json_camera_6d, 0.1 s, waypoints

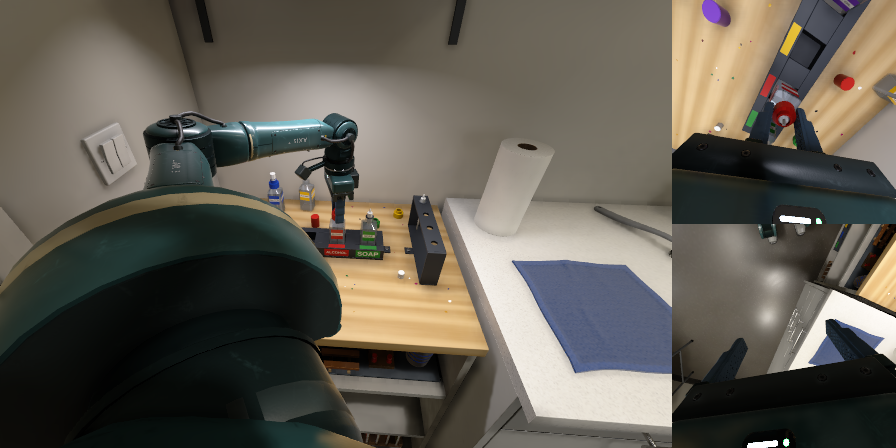R 378 139 112, 0 79 61, -50 -53 68, 110. L 4 -25 729, -1 79 61, -20 -60 78, 29. Base. Head 60 38. Camera 1418, 0 -79 -61
{"right": {"position": [0.378, 0.139, 0.112], "rotation": [-0.867, 0.306, -0.394, -0.499, -0.531, 0.685], "gripper": 0.110}, "left": {"position": [0.004, -0.025, 0.729], "rotation": [-0.979, 0.117, -0.165, -0.202, -0.599, 0.775], "gripper": 0.029}, "base": [0.000, 0.000, 0.000], "head": [1.046, 0.658]}

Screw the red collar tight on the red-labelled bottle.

{"right": {"position": [0.378, 0.140, 0.113], "rotation": [-0.867, 0.306, -0.394, -0.499, -0.531, 0.685], "gripper": 0.110}, "left": {"position": [0.005, -0.025, 0.729], "rotation": [-0.979, 0.118, -0.166, -0.203, -0.598, 0.775], "gripper": 0.025}, "base": [0.000, 0.000, 0.000], "head": [1.046, 0.658]}
